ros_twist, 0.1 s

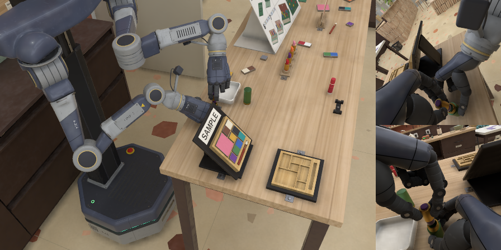R 512 65 21, 24 73 -64, 95 -31 0, 21, tips 15 28 124, 23 63 125, 6 64 125, -10 43 56, -22 42 51. L 512 69 81, 0 0 -100, -41 91 0, 10, tips 15 -33 124, 24 -58 125, 6 -59 125, -10 -40 59, -21 -40 54. Base. Camera 888 -775 896, -35 60 -72, 90 43 -8

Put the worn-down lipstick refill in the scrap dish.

right_twist: {linear: {x: 0.000, y: 0.000, z: 0.000}, angular: {x: 0.00, y: 0.00, z: 0.00}}
right_gripper: {position: 0.005}
right_thumb: {thumb_x: 0.000, thumb_y: 0.000, thumb_z: 0.000}
right_index: {index_x: 0.000, index_y: 0.000, index_z: 0.000}
right_middle: {middle_x: 0.000, middle_y: 0.000, middle_z: 0.000}
right_ring: {ring_x: 0.000, ring_y: 0.000, ring_z: 0.000}
right_little: {little_x: 0.000, little_y: 0.000, little_z: 0.000}
left_twist: {linear: {x: 0.010, y: 0.102, z: 0.115}, angular: {x: 0.00, y: 0.00, z: 0.00}}
left_gripper: {position: 0.000}
left_thumb: {thumb_x: -0.001, thumb_y: 0.020, thumb_z: 0.005}
left_index: {index_x: 0.001, index_y: -0.019, index_z: 0.012}
left_middle: {middle_x: 0.002, middle_y: -0.010, middle_z: 0.005}
left_ring: {ring_x: 0.000, ring_y: 0.000, ring_z: 0.000}
left_little: {little_x: 0.000, little_y: 0.000, little_z: 0.000}
cmd_vel: {linear: {x: 0.000, y: 0.000}, angular: {z: 0.00}}
